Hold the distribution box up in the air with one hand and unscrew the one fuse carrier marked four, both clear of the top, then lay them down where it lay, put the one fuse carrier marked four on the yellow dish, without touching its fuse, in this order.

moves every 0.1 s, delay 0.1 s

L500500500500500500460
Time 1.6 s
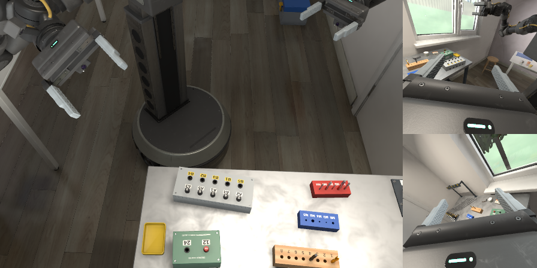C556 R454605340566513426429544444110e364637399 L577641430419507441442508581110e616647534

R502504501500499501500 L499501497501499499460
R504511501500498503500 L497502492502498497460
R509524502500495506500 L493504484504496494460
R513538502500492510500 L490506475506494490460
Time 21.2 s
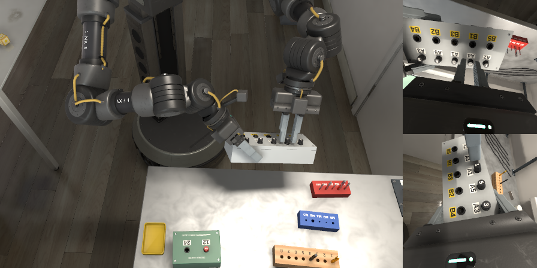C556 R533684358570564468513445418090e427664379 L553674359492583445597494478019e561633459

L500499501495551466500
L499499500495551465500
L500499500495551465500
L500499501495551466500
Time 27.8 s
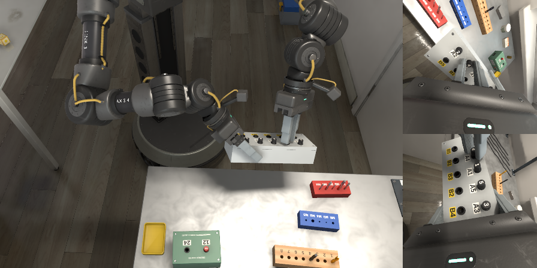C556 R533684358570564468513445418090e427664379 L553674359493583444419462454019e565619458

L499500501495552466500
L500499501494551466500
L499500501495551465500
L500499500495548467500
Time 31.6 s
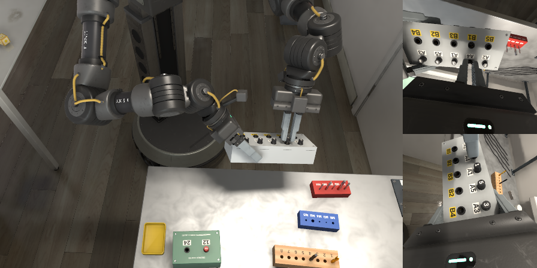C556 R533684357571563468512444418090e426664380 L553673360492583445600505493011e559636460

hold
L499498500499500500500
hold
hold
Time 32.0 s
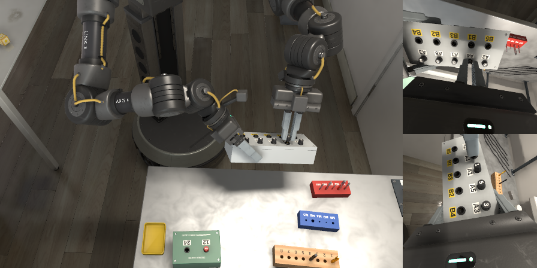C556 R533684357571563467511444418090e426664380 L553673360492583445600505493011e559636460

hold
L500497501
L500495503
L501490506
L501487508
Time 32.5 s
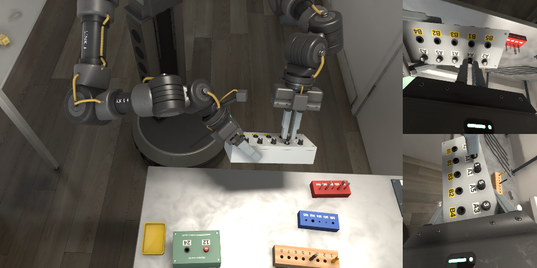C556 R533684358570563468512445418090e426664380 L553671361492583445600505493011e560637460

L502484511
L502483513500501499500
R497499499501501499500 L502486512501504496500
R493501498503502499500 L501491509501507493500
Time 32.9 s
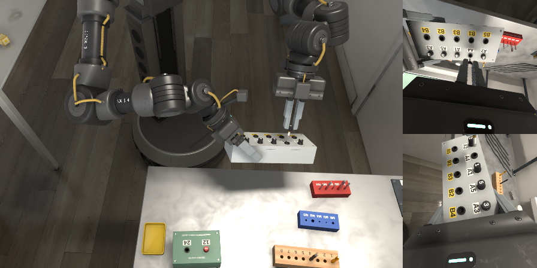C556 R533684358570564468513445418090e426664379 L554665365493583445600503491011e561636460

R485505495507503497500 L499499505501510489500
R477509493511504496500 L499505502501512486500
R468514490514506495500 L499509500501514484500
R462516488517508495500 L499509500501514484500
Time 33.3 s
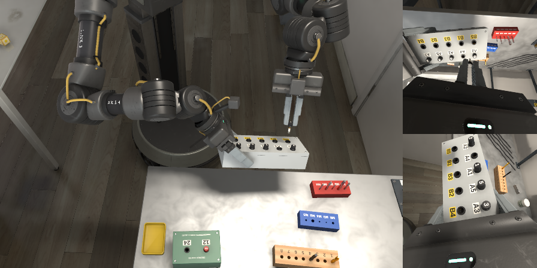C556 R525688355571565473506456410090e418664381 L554666366499585447596486476011e561635460

R460518487518508494500 L499510500501514485500
R461517487518508494500 L499509500501513485500
R462520488517508495500e469500512 L500509499501514484500
R466523489516507496500 L500509499501514484500
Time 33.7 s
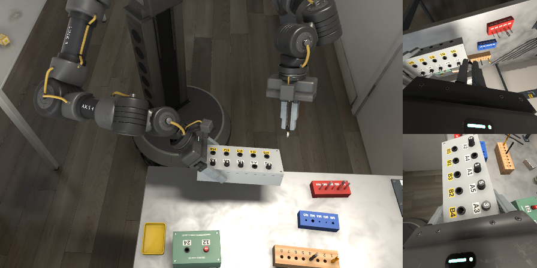C556 R510696350573566481494479402090e403663384 L554670366507585448585468458011e561635460

R472530491513506496500 L500509499501514484500
R478535492510505496500 L500509499501513485500
R483537495508504497500 L500509500501513485500
R486535496506503498500 L500509500501514485500
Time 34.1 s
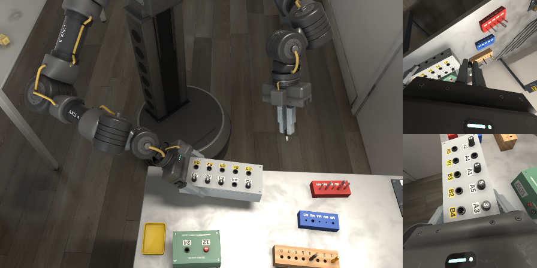C556 R501709346575565487487495401090e397666389 L554674365515583447567452444011e561636460

R490527497504502499500 L499509499501514484500
R494520499502501499500 L499509499501514484500
R497511500 L499508499501514484500
R499506501 L499508499501514485500
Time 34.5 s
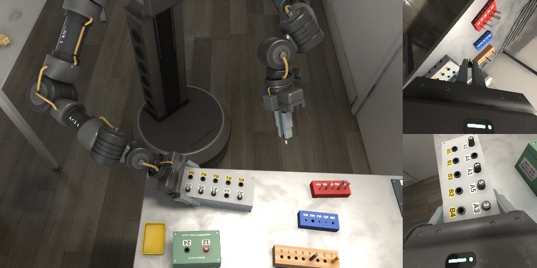C556 R498718345575565488485499401090e397668392 L553678364522580445544441432011e562637461

R500501501 L500508499501514485500
R500501501 L500509499501514485500
L499509498501514485500
L499509498501514484500
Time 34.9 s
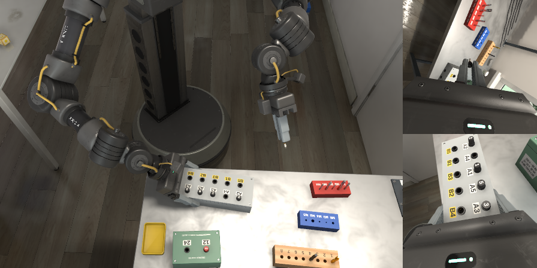C556 R498718345575565488485499401090e397669392 L553681364528576441517436425011e564637462

L499509498500514484500
L499509499500514485500
L499508498501514485500
L499508498501514485500
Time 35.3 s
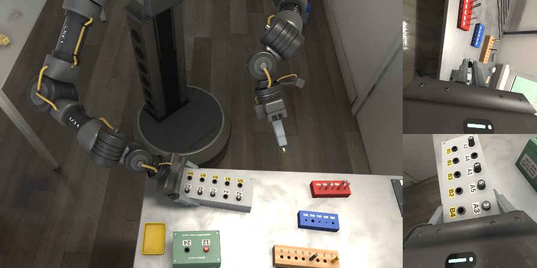C556 R498718345575565488485500401090e397669392 L553685363531570436489436424011e566637463

L498508498501514484500
L498509499501513484500
L498508498501514484500
L499508498501514485500
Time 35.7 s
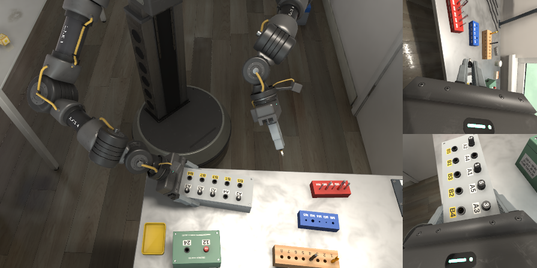C556 R497718345575565488485500401090e397669392 L552688362534564431462443428011e567635463

L499508498501514485500
L498508498501514485500
L498508498501514485500
L497509498501514485500
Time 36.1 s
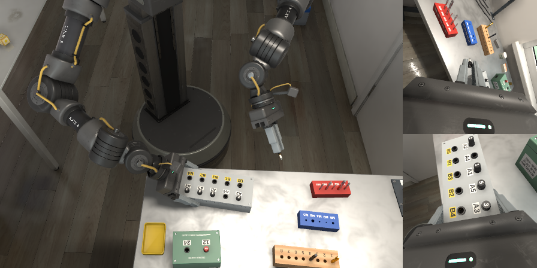C556 R497718345575565488485500401090e397669392 L551692361533559426438454436011e568633462

L498509498501514484500
L497509498501514484500
L498508498501514485500
L498508498501513485500
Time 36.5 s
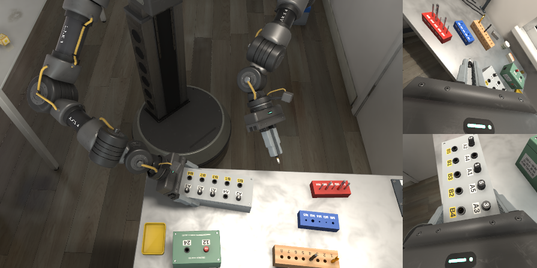C556 R497718345575565488485500401090e397669392 L550695360530553421419470449011e568630462

L498509498501514485500e499498499
L497509498501514484500e499504500
L497508498501513485500e504507504
L497508499500512487500e503507503
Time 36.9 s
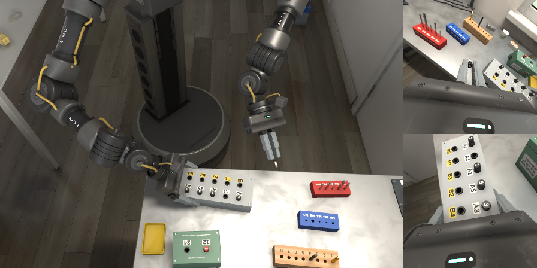C556 R497718345575565488485500401090e397669392 L549698359526548416407490465011e567631462

L499505500500508492500e503504502
hold
hold
hold
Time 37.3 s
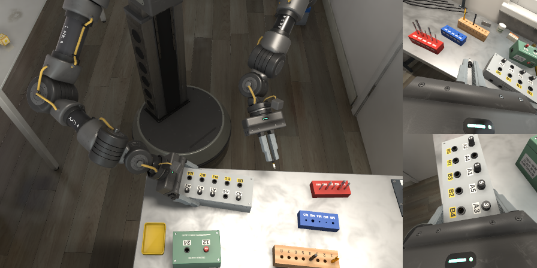C556 R497718345575565488485500401090e397669392 L549700359523547415404496472011e568632462

L500501500500502498500
L500502499500503496500e500503501
hold
L500501500500501498500
hold
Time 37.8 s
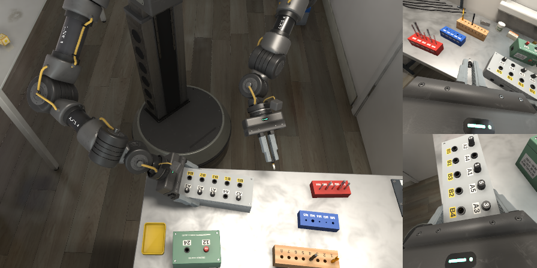C556 R497718345575565488485500401090e397669392 L549700359523546414403500474011e568632462

hold
hold
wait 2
L500501500
hold
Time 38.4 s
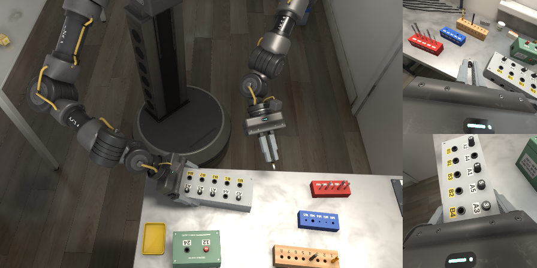C556 R497718345575565488485500401090e397669392 L549700359523546414403501475011e568632462

hold
hold
R500499500500500499500
L501500500
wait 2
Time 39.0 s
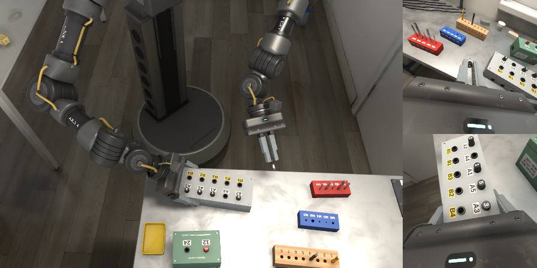C556 R497718345575565488485500401090e397669392 L549701359523546414403501475011e568632462

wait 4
R499499500500500499520
R500500500500500500500
hold
R500500501
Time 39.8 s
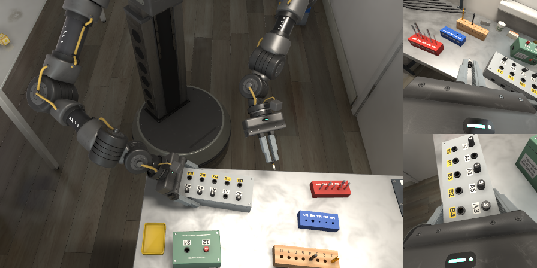C556 R497718345575565488485500401108e397669392 L549701359523546414403501475011e568632462

hold
R499497501 L500504498
R498494501500500501500 L501510495e496515503
R494487501 L502521490500500501500e489529504
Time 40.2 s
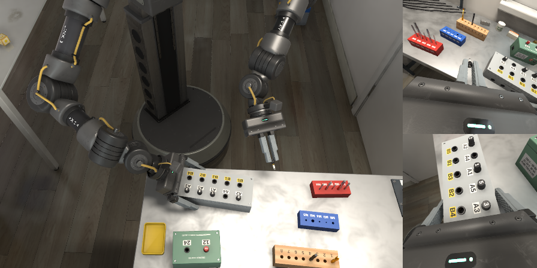C556 R497718346575565488485500401110e396668392 L549702358523546414403501475011e567635462

R489478501 L504531486e480540505
R486471502500501500500 L504534485e471541504
R485469503501502501500 L503530488e468534503
R487471502501505501500 L502522492
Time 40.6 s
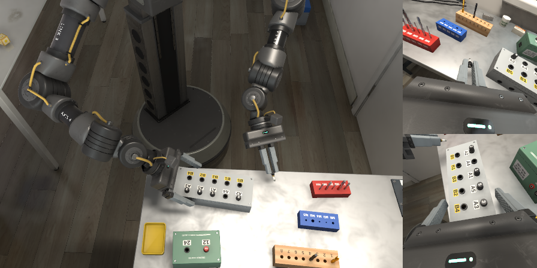C556 R493709346575565487484500401110e390662391 L550713353522546414403500475011e557649464

R491477500502510502460 L501514497
R494483499503514503460 L501507499
R497486498504517504460 L500503500
R498487498504519504500
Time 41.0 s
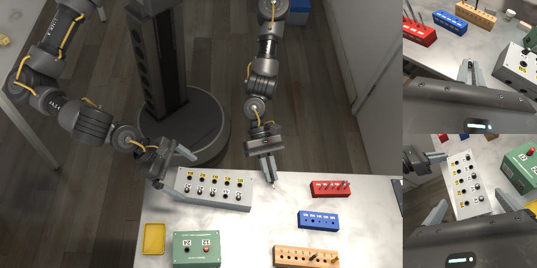C556 R489701346570568479470502405110e387658390 L551718351522546414403500475011e552653464

R499489498504519505500 L500501500
R498489498504519505500
R498488498505519505500
R498489499504518504460
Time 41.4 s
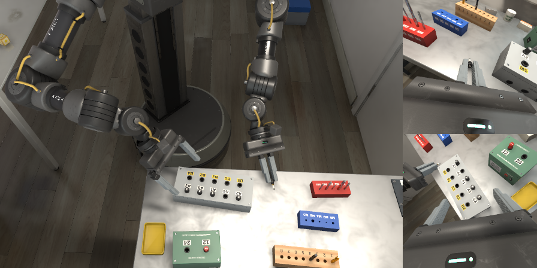C556 R488696345558574466446504416088e391657386 L551718351522546414403500475011e551653464

R498489498504517504460
R498491499503514504460e518490484
R499493499502511503500e514488486 L500500501500501500513
R499497500501506502500e508491491
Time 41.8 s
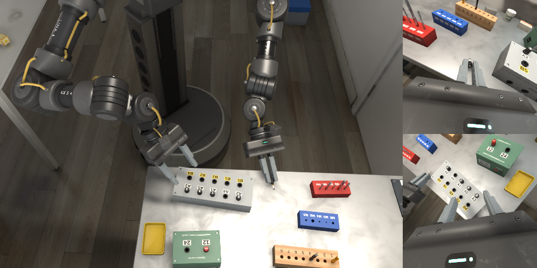C556 R488692344547578458429505430045e398653381 L551719351522546414403500475011e552653464

R499499500501503501500
hold
hold
hold
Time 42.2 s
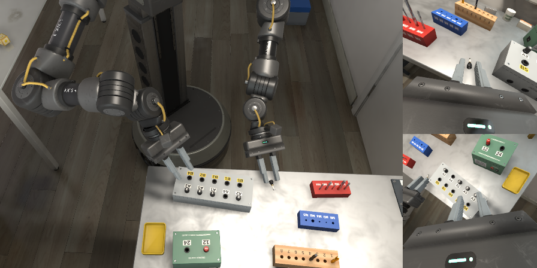C556 R487692344544579457426505433030e399652380 L551719352522546414403500475024e553653464

hold
R502499500 L500499500
R507500501500501500500e507497496 L499496502
R515501502501503501500e516495490 L498493505
R527504505501506501500e535495486 L498487510499499500500
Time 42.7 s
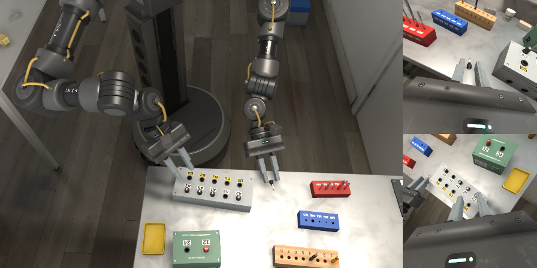C556 R489692345544579457426505433030e401651378 L550718352522546414403500476024e555652464

R539504507502509502500e552494481 L498482515e532489506
R549505508502510502500e565487479 L500480523
R554504508502511503500e572475477 L502480531
R554505509502512503500e575467481 L506483540
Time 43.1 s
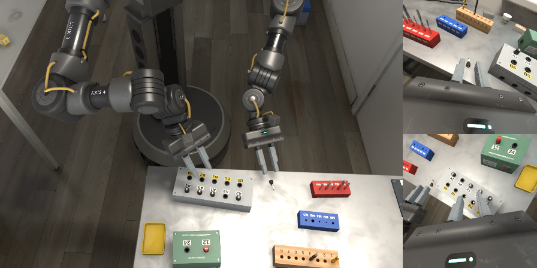C556 R505694347537581455418505442030e424647370 L550711359523545414403500475024e569647468

R553505509502512503500e577465488 L509485547
R552507509502512503500e575469496 L512488552
R552509510502512503500e575472504 L513489554500500500540
R550514509502512503500e572477511 L512491552500500500540
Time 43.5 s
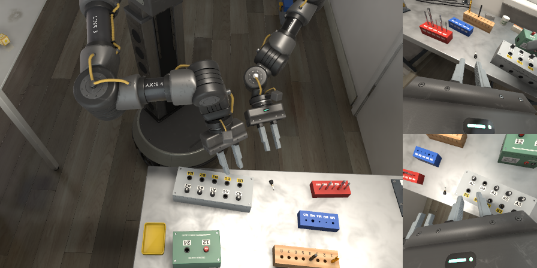C556 R525697350526584452410503457030e453634368 L553705377522545414403500475024e587641477

R547519509502511503500e565480515 L511492546500500500540
R542525508502509502500e559487520 L508494535500500500534
R537526507502508502500e551496523 L505496523
R527522505502506501500e538504521 L502498511
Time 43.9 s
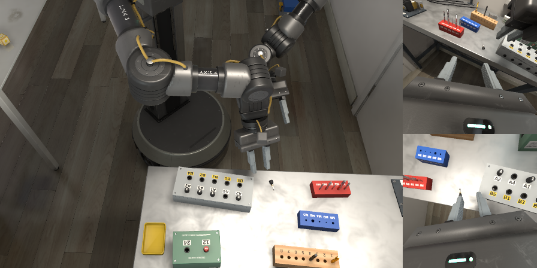C556 R543704353516586451405501470030e478629376 L557702394522545413403499475064e596635483

R518516504501504501500 L501500504
R508509502
hold
R500500501
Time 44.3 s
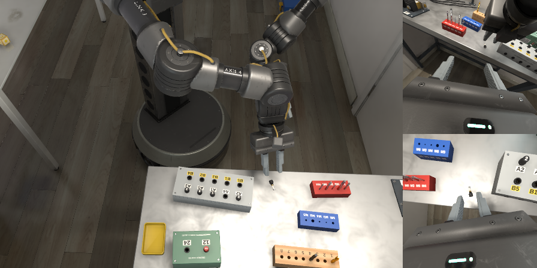C556 R550710354512586451403499475030e484630380 L557702395522545414403500475070e596635483

hold
hold
hold
hold
R500504499
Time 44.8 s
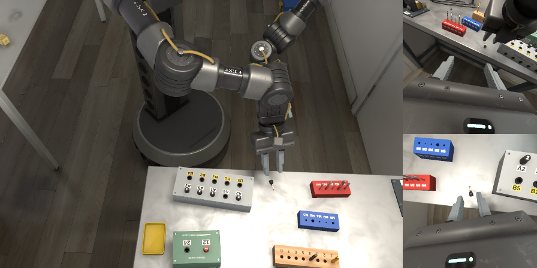C556 R550710354512586451403500475030e484630380 L557702395523545414403500475070e596635483

R500508497
R501515494501500500500
R502518492
R501518493
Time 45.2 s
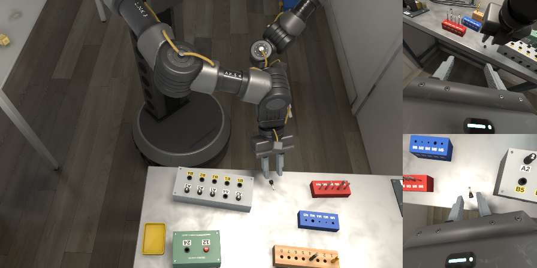C556 R550714352512587452403500475030e485633381 L557702395522545414403500475070e596635483

R501515495500500499500
R501510496
R500508498
R500505499
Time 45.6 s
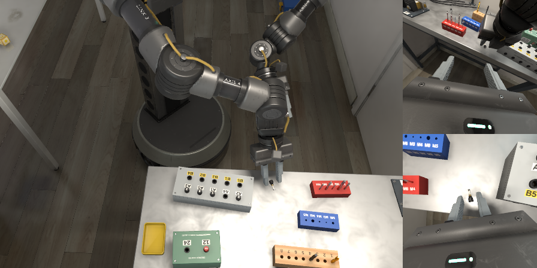C556 R551719351513587452403501475030e485636382 L557702395522545414403500475070e596635483

R500504500
hold
hold
R500500500
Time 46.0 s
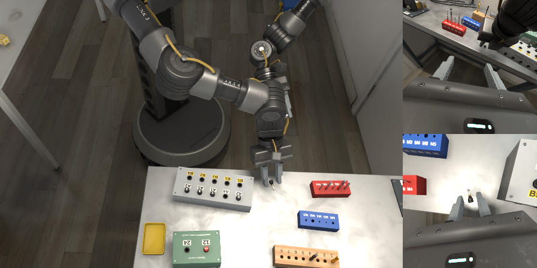C556 R551720351513587452403501475030e485636382 L557702395522545414403500475070e596635483

R500500500500500500470
hold
hold
hold
hold
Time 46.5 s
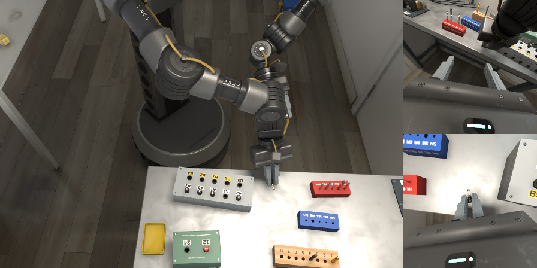C556 R551720351513587452403501475010e485636382 L557702395522545414403500475070e596635483

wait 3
R498495499
R496489499
R494479497500501500500
R492471497
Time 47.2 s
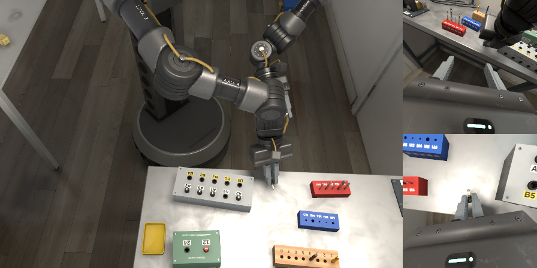C556 R549717350513587452403501475010e483634380 L557702395522545414403500475070e596635483

R490465496
R488463495500501501500
R484465493500502500500e488472488
R479468490500503500500e487466488
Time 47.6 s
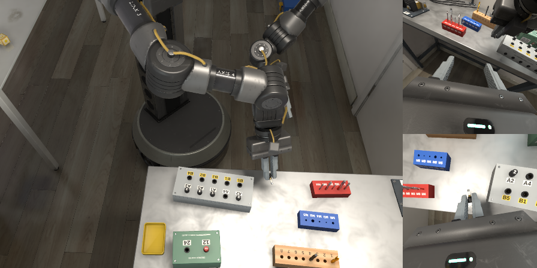C556 R545703348512587451403501477010e479626376 L557702395522545414403500475070e596635483

R468475485500504500500e478464485
R459482481501505501500e473464484
R451489478501505501500e465471483
R448492476501505501500e460479485
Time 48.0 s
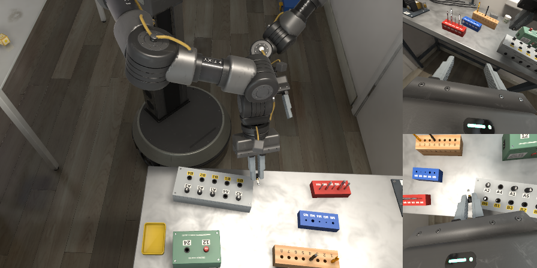C556 R531695341509587451402500482010e469612370 L557702396522545414403500475070e596635483

R446494476500506500500e455490485
R446496475500506500500
R446499476500506500500
R447499475500506500500
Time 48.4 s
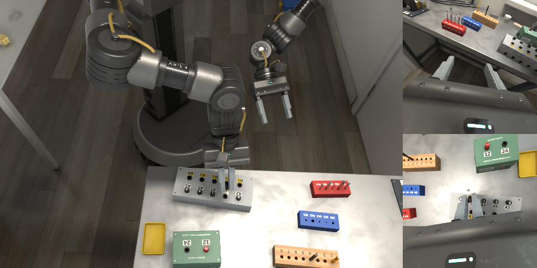C556 R510693332505587451401500490010e450610365 L557702395522545414403500475070e596635483

R446500476500506501500
R447501476500506501500
R446503476500506501500
R447506476500506500500e458502501
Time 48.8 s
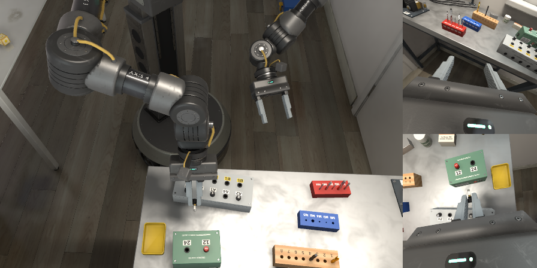C556 R489694322501587450400500498010e433610363 L557702395522545414403500475070e596635483

R452513478499506500500e464507501
R457521480499505500500
R464531485500504500500
R473535488500502500500
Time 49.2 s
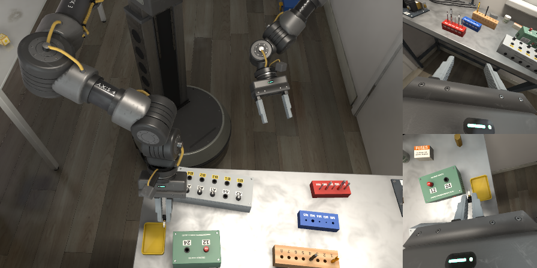C556 R471702314497587450400500505010e421614364 L557702395523545414403500475070e596635483

R483531492
R490523495
R496511499
hold
